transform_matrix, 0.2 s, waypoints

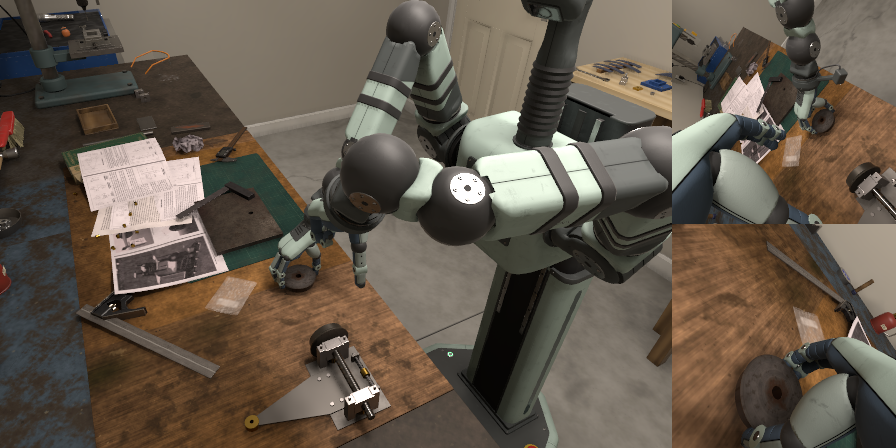R 479 -107 914, 0 0 -100, 100 -2 0, 57, tips 13 6 105, 20 78 105, 4 74 105, -8 36 47. L 504 123 1157, 0 0 -100, 1 100 0, 81, tips 12 10 103, 20 -89 104, 5 -89 105, -9 -34 55. Base. Camera 711 519 1544, -36 -71 -60, -90 45 0
right matrix: 0.020 1.000 -0.002 0.479 1.000 -0.020 -0.001 -0.107 -0.001 -0.002 -1.000 0.914; gripper: 0.057; thumb: 0.013 0.006 0.105; index: 0.020 0.078 0.105; middle: 0.004 0.074 0.105; ring: -0.008 0.036 0.047
left matrix: -1.000 0.009 0.000 0.504 0.009 1.000 0.000 0.123 0.000 0.000 -1.000 1.157; gripper: 0.081; thumb: 0.012 0.010 0.103; index: 0.020 -0.089 0.104; middle: 0.005 -0.089 0.105; ring: -0.009 -0.034 0.055
base: 0.000 0.000 0.000

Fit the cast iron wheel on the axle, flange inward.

right matrix: 0.020 1.000 -0.002 0.479 1.000 -0.020 -0.001 -0.107 -0.001 -0.002 -1.000 0.917; gripper: 0.042; thumb: 0.015 0.042 0.096; index: 0.018 0.058 0.105; middle: 0.005 0.057 0.101
left matrix: -1.000 0.009 0.000 0.504 0.009 1.000 0.001 0.122 0.000 0.001 -1.000 1.156; gripper: 0.073; thumb: 0.012 0.000 0.104; index: 0.020 -0.081 0.105; middle: 0.005 -0.084 0.105
